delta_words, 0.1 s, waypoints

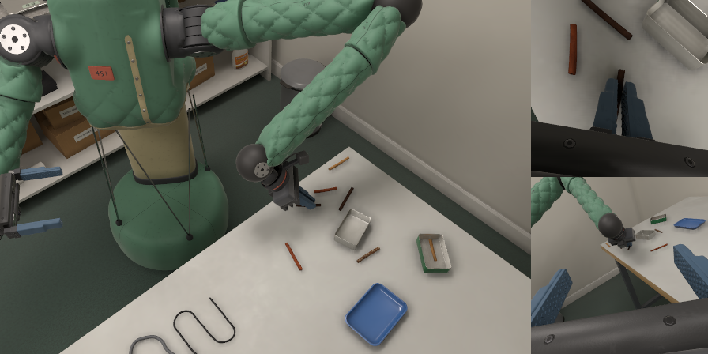R -408 690 516, 96 7 25, 24 11 -96, 110. L 118 919 671, 67 74 0, 0 0 -100, 7. Camera 949, 0 77 63, 100 0 0

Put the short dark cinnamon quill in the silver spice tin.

R left 1 away 1 tipaway 0 L right 4 up 55 near 2 cw 5 open 1
